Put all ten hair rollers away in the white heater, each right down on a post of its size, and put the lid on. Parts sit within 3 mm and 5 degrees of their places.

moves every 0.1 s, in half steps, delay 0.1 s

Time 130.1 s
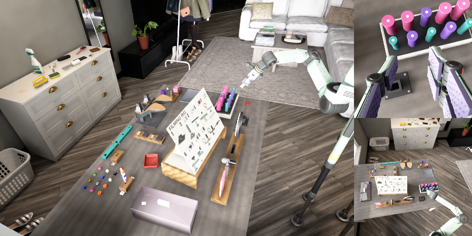C538 R603697584458585532560500580041e711664599

B503515513
B504519517
B504523520
B504527523
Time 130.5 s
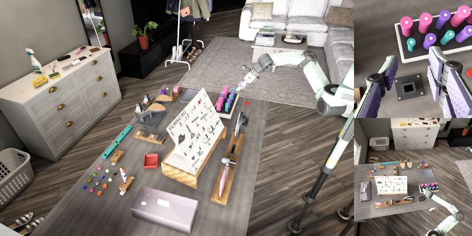C538 R593697573457585530557500582041e702664594

B504530527
B505533530
B506536533
B506538534
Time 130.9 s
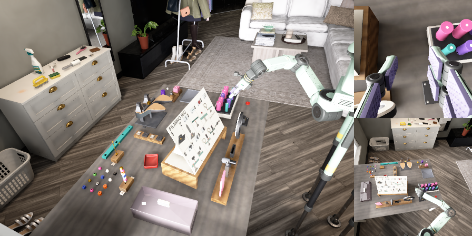C538 R576697552454585527550500586041e683664581

B506541536
B506543537
B507545539
B507545540
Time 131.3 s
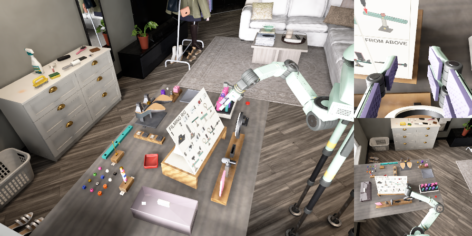C538 R556697521452585522541500591041e660664562

B507546542
B506545541
B507546541
B507546540
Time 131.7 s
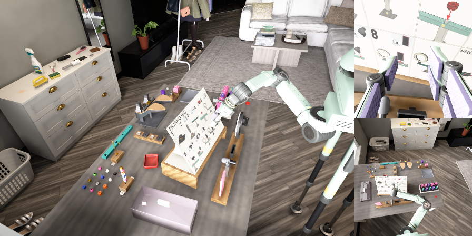C538 R537697484450585516530500595041e635664538

B507544539
R501500502498500501500 B506543539
B506541536
B506539534
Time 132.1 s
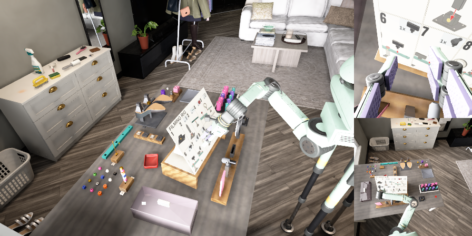C538 R523698447448585510519500598041e615664512

B506536532
B505533530
B505530527
B504527524
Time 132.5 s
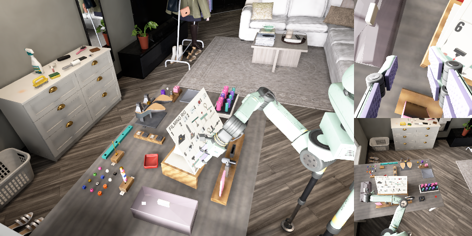C538 R515698416447585505510500600041e600664488

B504523520
B503519516
B503514513
B502510510
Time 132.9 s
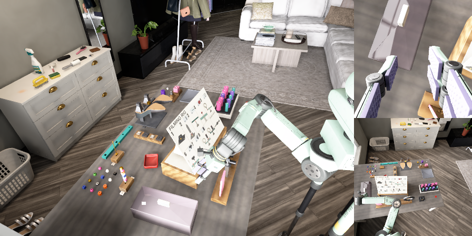C538 R512698397447585502504500600041e592664472

B501506506
hold
hold
hold
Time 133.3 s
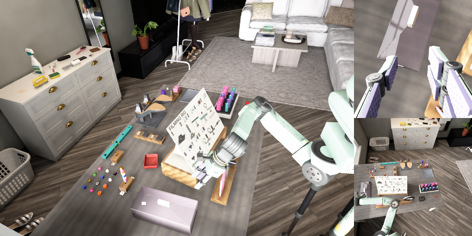C538 R511697393447585501503500600041e589664468

hold
hold
R477516499500506500500
R453534499500512500500
R430550498500518500500
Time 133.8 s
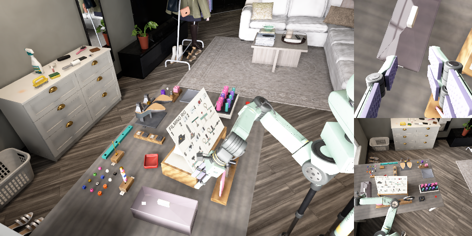C538 R509699393447585502504500600041e588665467

R418558499500522500500
R412564496500524500500
R409566495501524502500
R410564497501524502500
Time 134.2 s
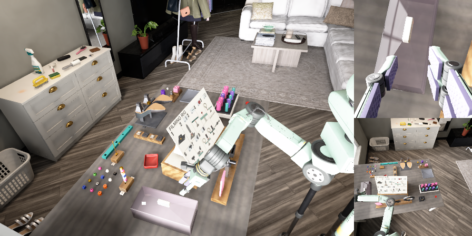C538 R493710392449585510519500598041e578668459

R418560499500522503500
R433550498500518503500
R450536498501514502500
R474518498501508502500
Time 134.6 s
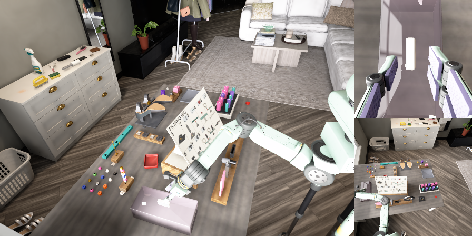C538 R476723392451585518534500594041e568674448

hold
R498500501
hold
R497502500500500500493
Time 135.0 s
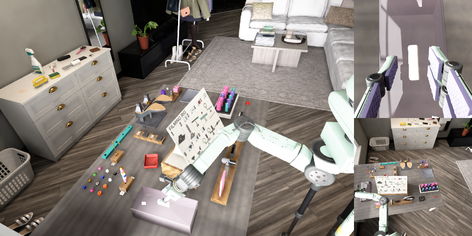C538 R473725392451585520537500593041e566675445

R494516502500496500500
R488530504500492500500
R489538505498492501500
R492536503
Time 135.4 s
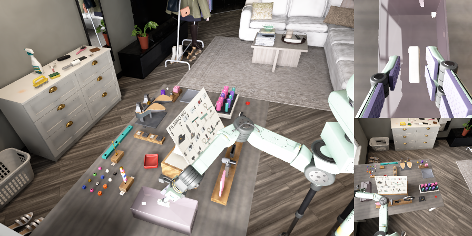C538 R472728392450585519535500594034e565677446

R498534501500498500500
R499530498
R500516500
hold
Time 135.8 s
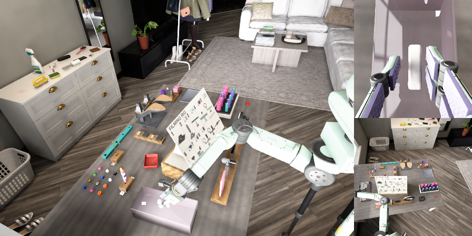C538 R471736393450585517533500594034e565681447

hold
R500500500500500500474
hold
hold
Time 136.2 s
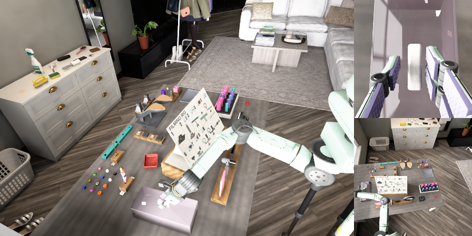C538 R471736393450585517533500594033e565681447

hold
hold
hold
hold
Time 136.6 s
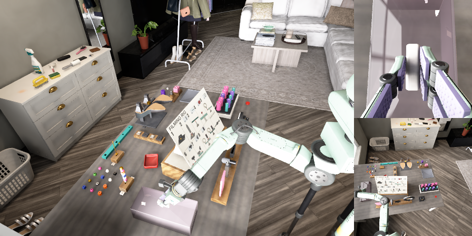C538 R471736393450585517533500594018e565681447

hold
hold
hold
R500472500
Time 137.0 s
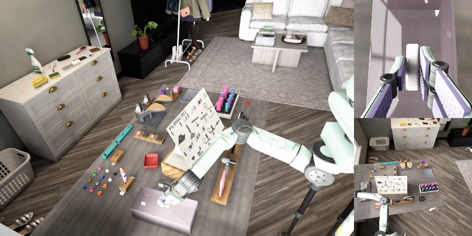C538 R471736393450585517533500594017e565681447

R503442498
R518416495
R540408487
R561414479
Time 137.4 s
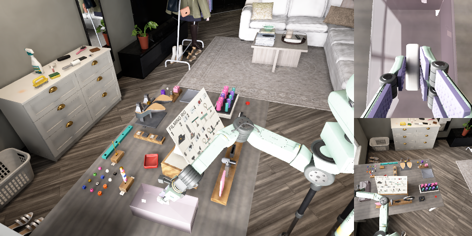C538 R472726392450585517533500595017e566676447

R578422472
R587430474e525462514
R592428475e517486517
R592428485e518488519
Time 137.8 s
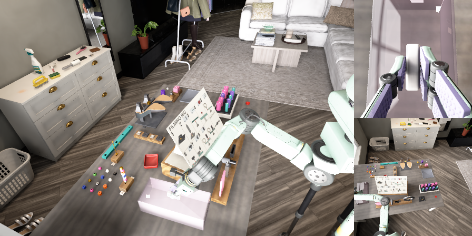C538 R487710387449585517533501595017e571667449

R591432497
R591430515500504500500
R590430527
R585436541502504499500
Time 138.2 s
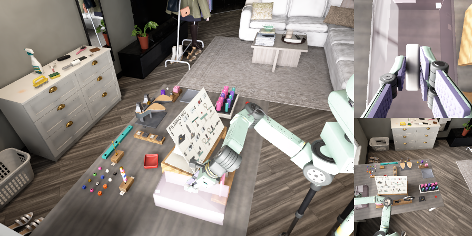C538 R506695386449584517533501594017e578662455

R581438553502504499500
R575438565500506500500
R567438575
R555442586499504498500e576490549
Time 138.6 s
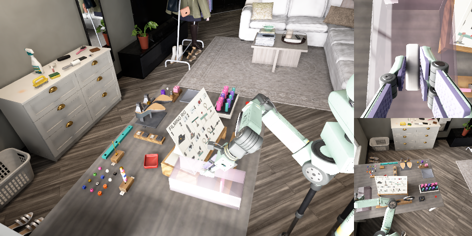C538 R523682396450584519536501593017e590657464

R543446592500506497500e571498546
R534446601
R530448601500504500500
R527452601500504500500
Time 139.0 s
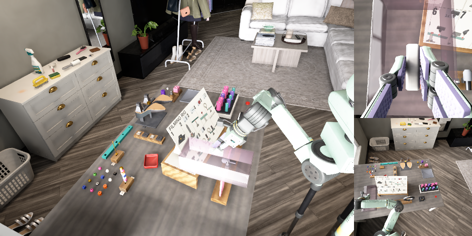C538 R533671415451585520538501592017e604657473

R524456593501506502500e564500526
R517464576e556494517
R513472557e549488510
R508484529e529488504
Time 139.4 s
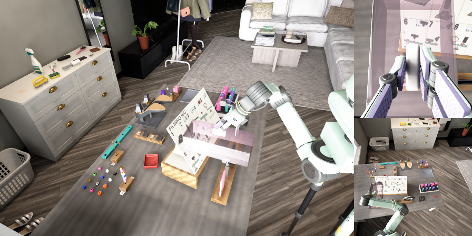C538 R538662434451585521541501591017e617658479

hold
R500498500
hold
B499499499
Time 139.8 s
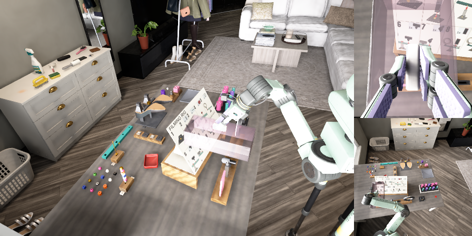C538 R539660437451585522541500591017e621657480

B494498490
B483495474
B471491457
B462489444
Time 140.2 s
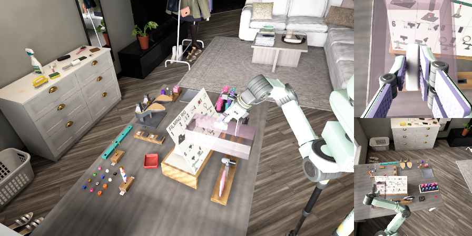C538 R542661442452585523544500590017e626656483

B459488438
B459489438
B464490446
B474492461
